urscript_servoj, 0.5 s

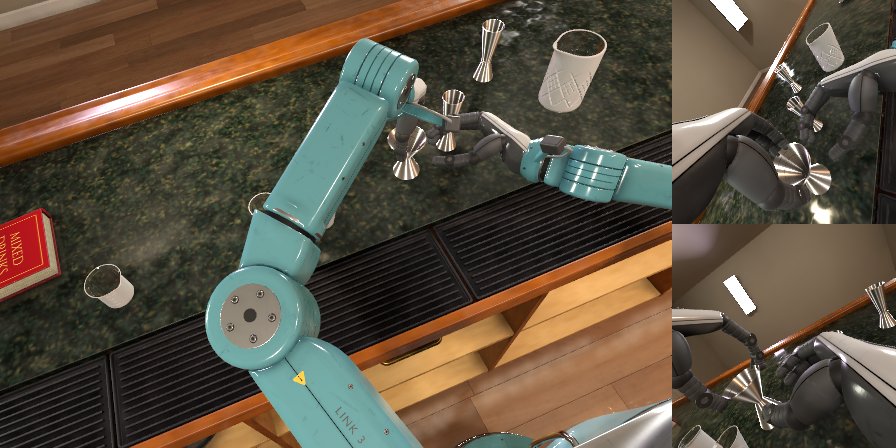R joints 62 29 -60 112 14 -50 129, 574 20 152, 33 90 -27, 94 -34 0, 37, tips 15 21 124, 21 73 125, 4 73 125. L joints 105 26 -78 79 84 -71 17, 590 69 182, 0 0 -100, -79 62 0, 52, tips 15 -13 124, 21 -81 125, 4 -80 125. Torso joints 327. Camera 152 302 702, 54 -12 -83, -36 -93 -10
servoj([1.0883, 0.5048, -1.0429, 1.9514, 0.2373, -0.8792, 2.2565]) # right
rq_move(156) # right
set_thumb([0.015, 0.021, 0.124]) # right
set_index([0.021, 0.073, 0.125]) # right
set_middle([0.004, 0.073, 0.125]) # right
servoj([1.8304, 0.4457, -1.3606, 1.3727, 1.4704, -1.2456, 0.2934]) # left
rq_move(117) # left
set_thumb([0.015, -0.013, 0.124]) # left
set_index([0.021, -0.081, 0.125]) # left
set_middle([0.004, -0.080, 0.125]) # left
set_torso([0.327])

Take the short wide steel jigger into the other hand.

servoj([1.0899, 0.3981, -1.0566, 1.8463, 0.1896, -0.8683, 2.2470]) # right
servoj([1.8303, 0.4461, -1.3602, 1.3734, 1.4700, -1.2460, 0.2942]) # left
rq_move(158) # left
set_thumb([0.016, -0.021, 0.124]) # left
set_index([0.021, -0.075, 0.125]) # left
set_middle([0.004, -0.078, 0.125]) # left
